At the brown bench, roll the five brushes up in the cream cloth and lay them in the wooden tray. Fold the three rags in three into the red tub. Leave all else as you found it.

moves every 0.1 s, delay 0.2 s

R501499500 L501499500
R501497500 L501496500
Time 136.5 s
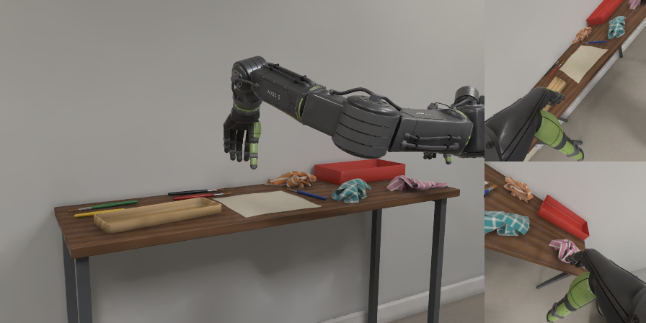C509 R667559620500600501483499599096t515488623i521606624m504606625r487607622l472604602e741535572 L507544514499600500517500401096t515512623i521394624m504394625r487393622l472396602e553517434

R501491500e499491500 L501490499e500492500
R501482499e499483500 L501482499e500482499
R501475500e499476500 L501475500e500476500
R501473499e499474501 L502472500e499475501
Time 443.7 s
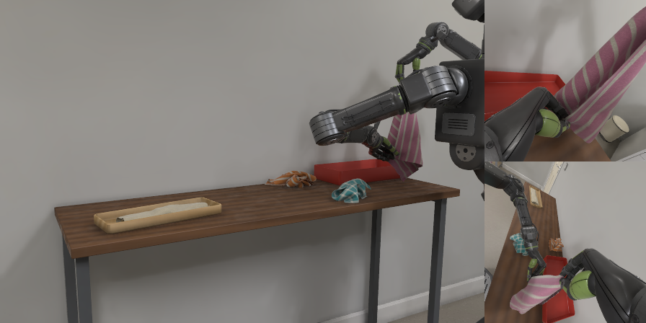C509 R665497688500600500400500506000t515546621i521556625m504554624r487552622l472553609e754486694 L655562680587547515517500401000t508460624i518453624m505448628r487453622l472451610e569531591

hold
hold
hold
hold
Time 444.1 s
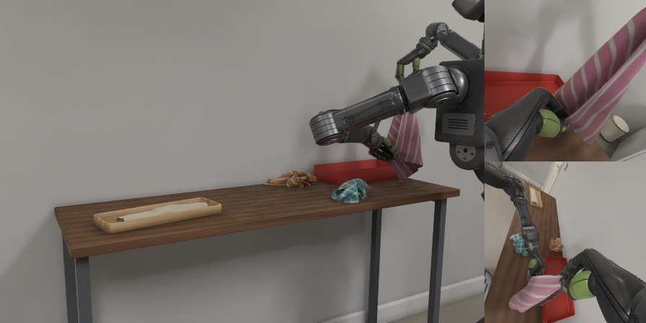C509 R665497688500600500400500506000t515546621i521556625m504554624r487552622l472553609e754486694 L655562680587547515517500401000t508459624i518454624m505448628r487453622l472451610e569531591

hold
hold
R501498499500501500500 L499498498500500501500
R502499500500502500500 L497497497500500502500
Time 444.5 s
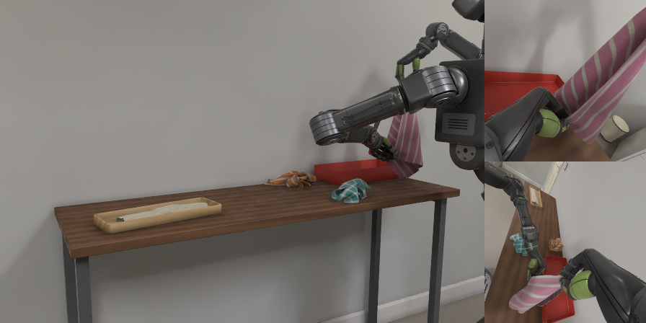C509 R665497688500600500400500506000t515546621i521556625m504554624r487552622l472553609e754486694 L655562680587547515517500401000t508459624i518454624m505448628r487453622l472451610e569531591

R503499500500503500500 L495496497500499503500
R503499500500503500500 L493496496500499504500
R503500500500504500500 L492495495499499504500
R504500500500505501500 L490493494499498505500
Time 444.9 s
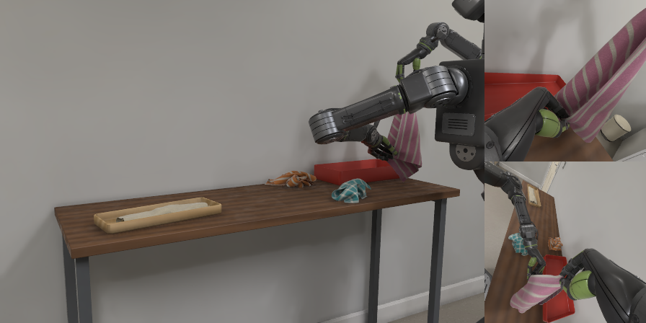C509 R665497688500600500400500510000t515546621i521556625m504554624r487552622l472553609e755486694 L653561680585550515517500402000t508459624i518454624m505448628r487453622l472451610e568530589

R504500501500506501500 L489492493500498507500
R505501501500507501500 L488491493500498508500
R505501501500508500500 L487490493499498508500
R505501501500509500500 L487488492499498508500
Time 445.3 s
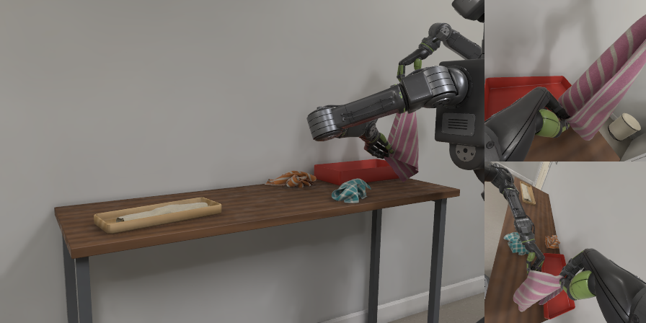C509 R667497689499600500402499518000t515546621i521556625m504554624r487552622l472553609e757486693 L648559677580558517520501402000t508459624i518454624m505448628r487453622l472451610e566526586

R505501501500509501500 L488486492499498508500
R506502501501508501500 L488486492498497509500
R506502502501508501500 L488486492498497509500
R506502502500508500500 L489486492499498509500
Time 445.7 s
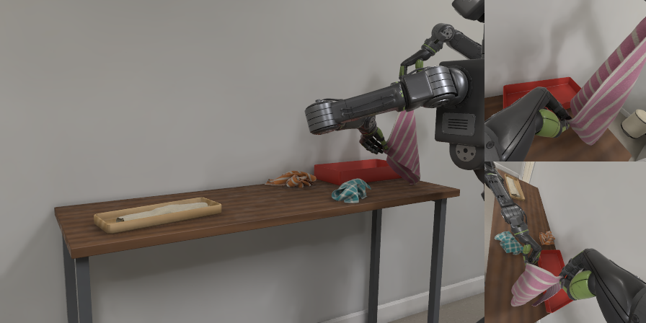C509 R669498690498600500405498530000t515546621i521556625m505552623r487552622l472553609e760486692 L642554675572567519523502403000t508459624i518454624m505448628r487453622l472451610e563521583

R506501501500508500500 L490485493498498508500
R505501501501509501500 L490485494498498508500
R505501501501509501500 L491484493498498509500
R506501501500508500500 L491484493498497509500
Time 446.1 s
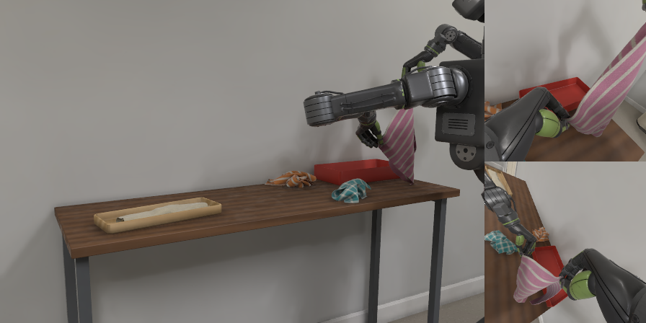C509 R671499691497600501409497542000t515546621i521556625m505552623r487552622l472553609e763486691 L636549672562576519527503404000t508459624i518454624m505448628r487453622l472451610e562515581

R506502501500508500500 L492483494498497509500
R506502502501509501500 L492483494498497509500
R505502502501509501500 L493482494498498508500
R505501501500508500500 L494482495498498508500
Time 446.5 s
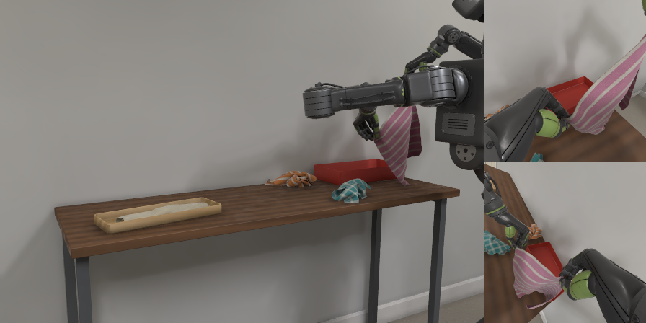C509 R673501692497600502415496553000t515546621i521556625m505552623r487552622l472553609e764485691 L632543670550584520530504405000t508459624i518454624m505448628r487453622l472451610e561509582

R506501501500508500500 L495481496498497509500
R506501502501508500500 L496481496498497509500
R506501502501508501500 L497480496497497508500e501482511
R505502501501508501500 L497480496497497508500e503481512
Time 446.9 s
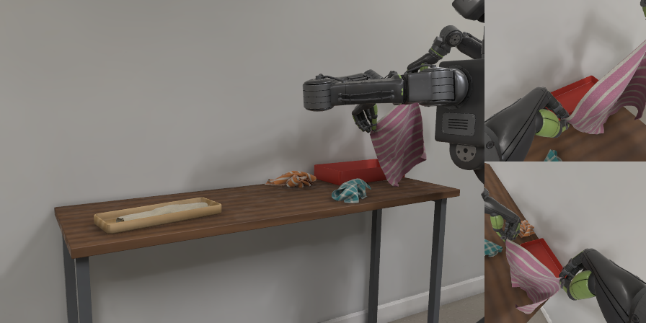C509 R675502693496600503423495564000t515546621i521556625m505552623r487552622l472553609e765485690 L628535668538591519534506406000t508459624i518454624m505447628r487453622l472451610e561504585

R505502501501509500500 L498479497497497508500e503482513
R505502501500509500500 L499479497497498508500e505481514
R505501501500508500500 L499478498497498508500
R506501501501508500500 L500478498497497509500
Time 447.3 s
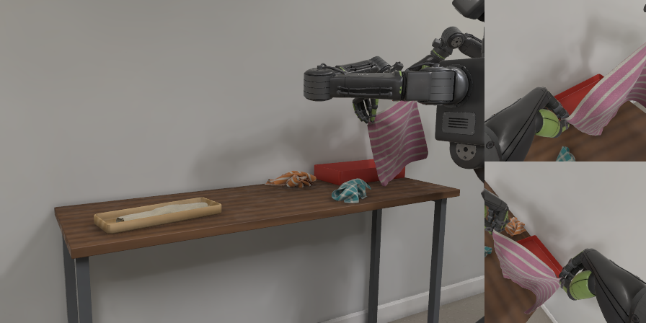C509 R677503695496600505432494573000t515546621i521556625m505552623r487552622l472553609e766484690 L626527667526595517537506407000t508459624i518454624m505447628r487453622l472451610e563495590

R506501501501508500500 L501478499498497509500
R505501501501508501500 L503479499497497508500
R505501501501508501500 L503479499497497507500
R504501501501507500500 L503480500497497507500
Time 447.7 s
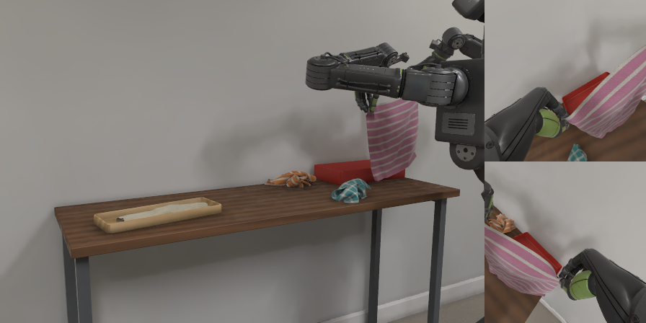C509 R679504695496600506441493581000t515546621i521556625m505552623r487552622l472553609e766484689 L625518666513598514540508409000t508459624i518454624m505447628r487453622l472451610e566487597

R504501500500506500500e500497499 L503483500498498506500
R503501500500506500500e500496499 L503485500498498506500
R503500500500505500500 L502487499498498505500
R502500500501504500500 L502489499499499504500
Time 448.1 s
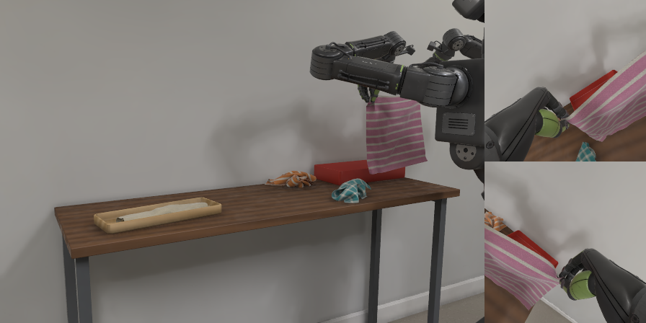C509 R681505696496600507450492586000t515546621i521556625m505552623r487552622l472553609e767483689 L626511667503599510543508410000t508458624i518454624m505447628r487453622l472451610e570480603

R502500500501503500500 L502492499499499503500
R501500499500502500500 L502493499
hold
L500498499500500501500
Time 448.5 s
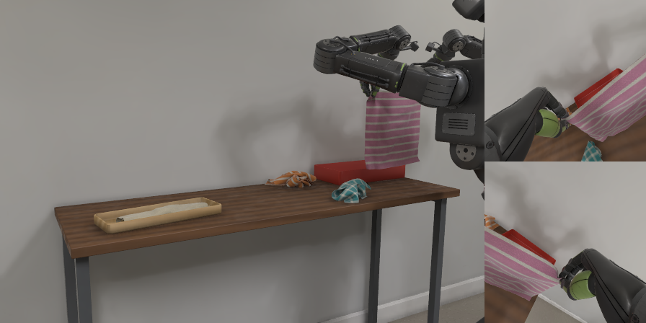C509 R682505697496600508455491589000t515546621i521556625m505552623r487552622l472553609e766482689 L627507667497600508544509411000t508458624i518454624m505448628r487453622l472451610e573476605

hold
hold
hold
L500499499
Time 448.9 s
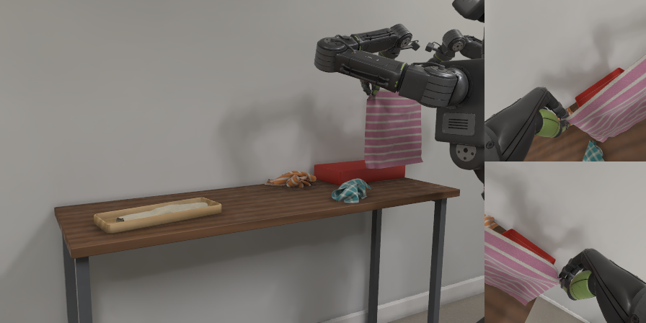C509 R682505697496600507455492589000t515546621i521556625m505552623r487552622l472553609e766482689 L627506667496600508544509411000t508458624i518454624m505448628r487453622l472451610e573476606

hold
R500499498
hold
hold
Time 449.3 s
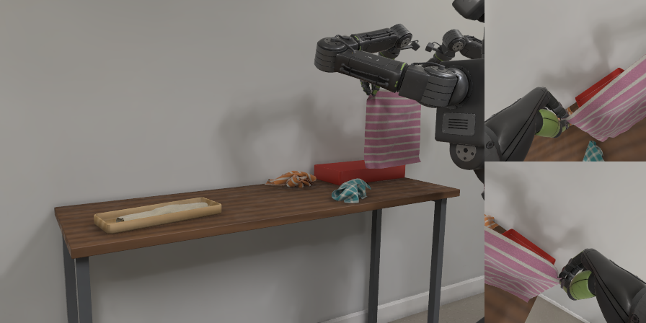C509 R682505697496600507455492589000t515546621i521556625m505552623r487552622l472553609e766482689 L627506667496600508544509411000t508458624i518454624m505448628r487453622l472451610e573476606

hold
hold
hold
hold
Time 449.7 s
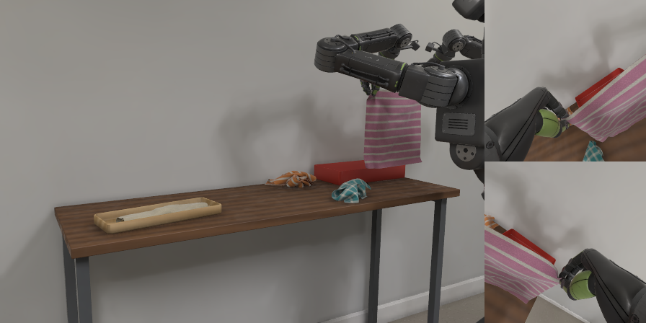C509 R682505697496600507455492589000t515546621i521556625m505552623r487552622l472553609e766482689 L627506667496600508544509411000t508458624i518454624m505448628r487453622l472451610e573476605

hold
hold
hold
hold
hold
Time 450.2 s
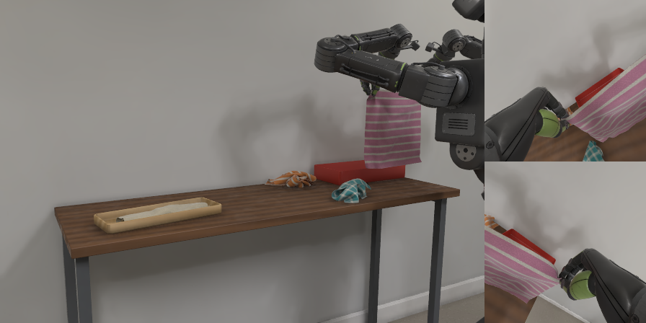C509 R682505697496600507455492589000t515546621i521556625m505552623r487552622l472553609e766482689 L627506667496600508544509411000t508458624i518454624m505447628r487453622l472451610e573476605

hold
R499499501 L499499501
R498499503 L498499503
R497499505 L497499505
R496500506501500500500 L496499507
R495500509 L495500509501500500500
R494500511 L494500510
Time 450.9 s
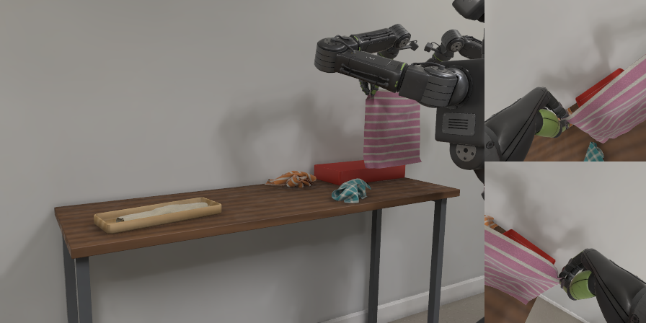C509 R681505699496600508455492589000t515546621i521556625m505552623r487552622l472553609e765483690 L626506669496600508544509411000t508458624i518454624m505448628r487453622l472451610e573476606

R494500512501501501500 L494499512
R493500513 L493499514
R493500514501500501500 L493499514501500501500
R492500514 L493499514e501500502
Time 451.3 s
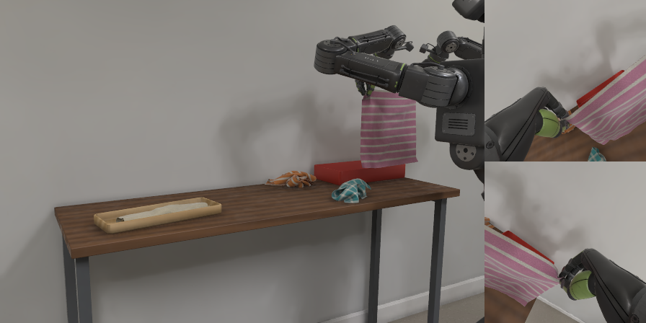C509 R678506704496600509456490589000t515546621i521556625m505552623r487552622l472553609e763484691 L623506675496600509544509411000t508458623i518454624m505447628r487453622l472451610e573478607

R492499514502500500500 L493499514
R493499514 L492499514502500500500
R493500514501500501500 L493499514
R493500514501500501500 L493499514
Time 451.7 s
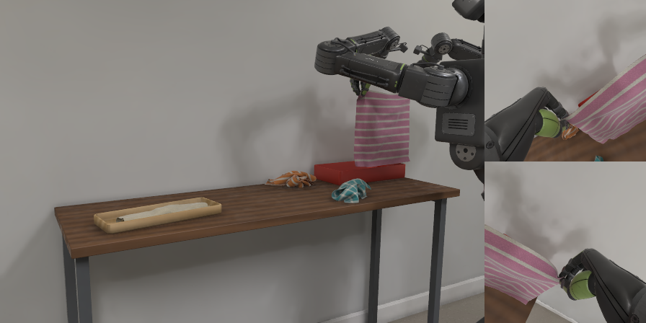C509 R675506711496599510456489589000t515546621i521556625m505552623r487552622l472553609e761485692 L620506681495599509544511411000t508458623i518454624m505447628r487453622l472451610e574478608

R493500514 L493499514501500501500
R493501514501500501500e495498501 L492500514
R493501513502500501500e495499501 L492501514
R493501513 L493501513502500501500
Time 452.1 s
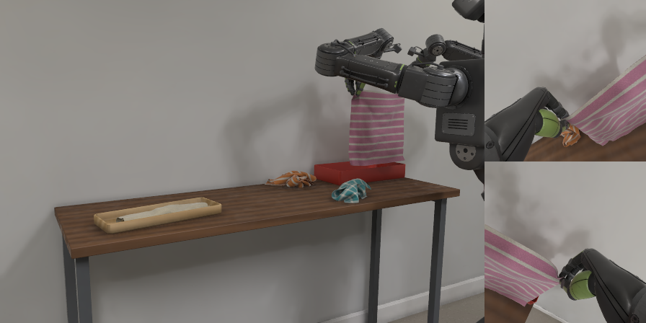C509 R672507718495599511456488589000t515546621i521556625m505552623r487552622l472553609e759485692 L617506688495599511544512411000t508458624i518454624m505447628r487453622l472451610e575480610

R493504512 L494503512
R494505512502500501500 L494505512
R494507511 L494507511502499500500
R495510510502500501500 L495509509502499501500
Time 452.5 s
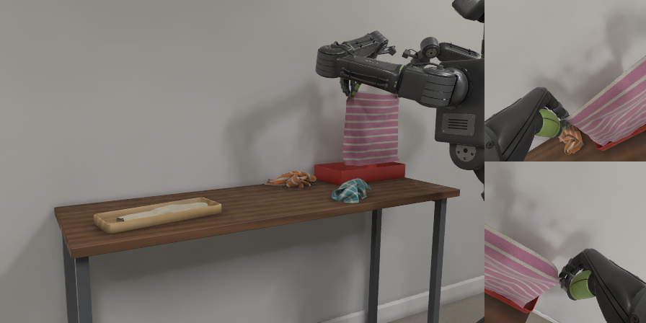C509 R669508724494599513456486589000t515546621i521556625m505552623r487552622l472553609e756486693 L613508695494599512544514411000t508458624i518454624m505447628r487453622l472451610e575481612

R496511508 L496511508502500501500
R497512506501500501500 L496512506
R497512504 L497512504e499505501
R498512502 L498512503e499503500
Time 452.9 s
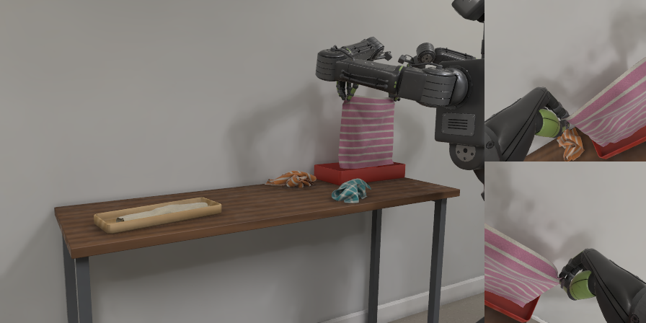C509 R666513729493599515456483588000t515546621i521556625m505552623r487552622l472553609e756490694 L611513699493599514544516412000t508458624i518454624m505447628r487453622l472451610e575485613

R499510501 L499511501501500500500e499504500
R500509500501500500500 L499509500e499505500
R500505500 L499506500e500506502
R500504500 L500504500e500503501
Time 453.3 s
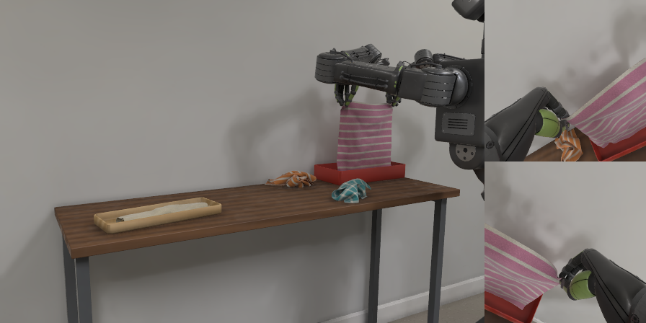C509 R666518730492599515456483588000t515546621i521556625m505552623r487552622l472553609e756492694 L611518701493599515544517412000t508459624i518454624m505447628r487453622l472451610e575486613

R500502499 Le501502502
hold
hold
hold
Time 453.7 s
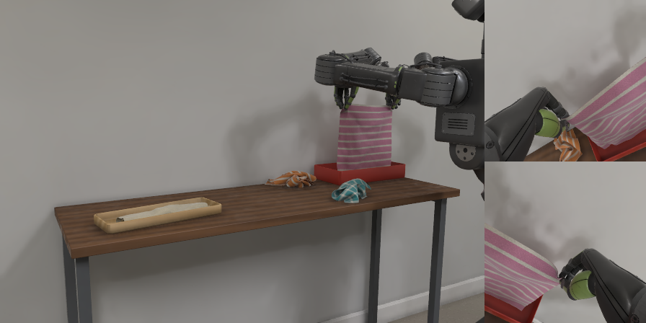C509 R665520730492598516456482588000t515546621i521556625m505552623r487552622l472553609e756493694 L610520701493599515544517412000t508459624i518454624m505447628r487453622l472451610e575487614

hold
R500500499 L499500499
R500502500 L499502499
R499505500 L499504500
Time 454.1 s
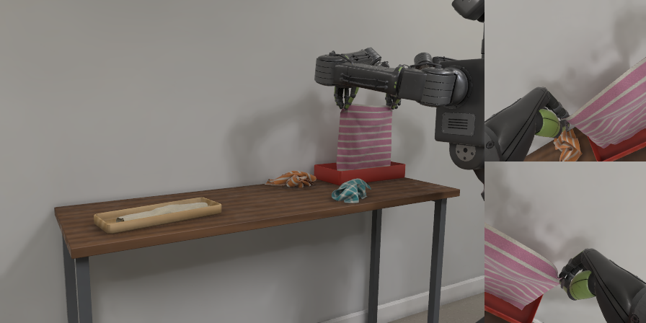C509 R666520730492598516456482588000t515546621i521556625m505552623r487552622l472553609e756493694 L610520701493599515544517412000t508459624i518454624m505447628r487453622l472451610e575487614

R499506501 L499506500500500501500
R499507501 L499507501
R499508502 L498508502501499501500
R498509503 L497508504
